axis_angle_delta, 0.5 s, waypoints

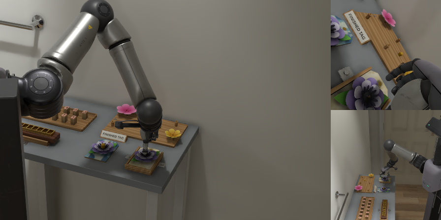R 234 -456 854, 0 0 -100, 96 -28 0, 37, tips 14 7 100, 11 76 102, 6 37 62, -8 34 55. Base. Camera -1149 -189 1753, 86 -20 -48, -19 -98 5

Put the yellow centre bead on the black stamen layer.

position: 0.0 0.0 0.0; gripper: 6.1; thumb: -0.1 -1.7 0.4; index: 0.2 1.3 0.2; middle: 0.0 0.0 0.0; ring: 0.0 0.0 0.0
base: 0.0 0.0 0.0
